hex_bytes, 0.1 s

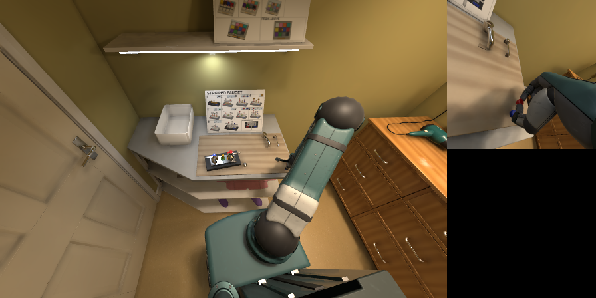R 400 790 495, 0 100 0, 55 -1 84, 2, tips 18 34 106, 18 59 108, 6 44 68. Base. Head -12 52. Camera 821, 0 78 62, 100 0 0

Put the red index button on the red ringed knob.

91F7E57BB802801769FFB800800800800800800800800800800800800800800
